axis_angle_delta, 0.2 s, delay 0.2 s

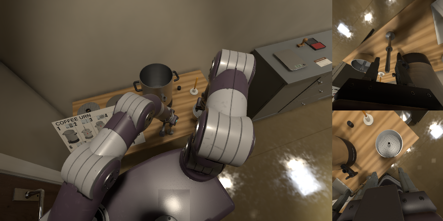R 292 -423 248, 21 -21 -96, -71 -70 0, 59. L 355 -258 180, 21 -32 -93, 83 55 0, 44. Base. Camera 1 -36 977, 45 -25 -86, -48 -88 0

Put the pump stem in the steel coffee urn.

right position: 0.0 0.0 0.0
left position: 0.0 0.0 0.0; rotation: 0.41 0.89 0.21 0.1; gripper: 1.2
